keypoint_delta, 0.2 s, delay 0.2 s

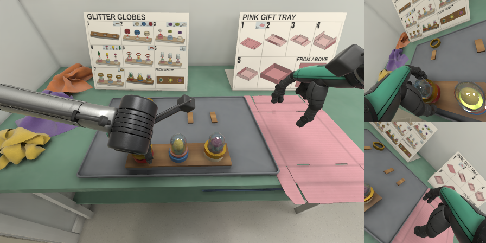R 259 252 273, 0 100 0, -19 0 98, 69, tips 15 5 124, 24 89 125, 6 89 126, -10 40 66, -22 40 59. L -109 348 226, 2 100 -1, 58 -1 -81, 70, tips 15 -4 124, 24 -89 125, 6 -89 125, -10 -40 66, -22 -40 59. Base. Head 0 35. Camera 417, 0 74 68, 100 0 0

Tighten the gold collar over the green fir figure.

R500500500501500496499500505t500500500m500500500r500499500l500500500 L502498500536501550458499452t500500500m500500500r500500500l500500500 B500500500 E499500
